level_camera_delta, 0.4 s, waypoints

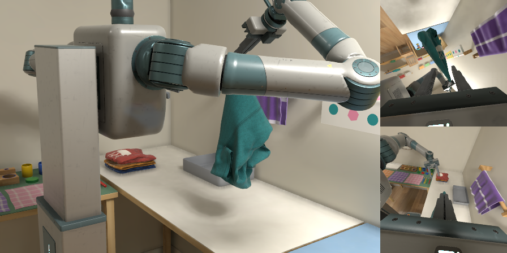R 159 44 1405, -45 57 69, 83 0 55, 2. L -70 197 1613, 81 16 -57, 59 -28 76, 51. Base. Camera 631, 0 20 98, 100 -1 0

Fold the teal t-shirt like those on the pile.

R496500506499500499499 L496502506499500500500 B500502500
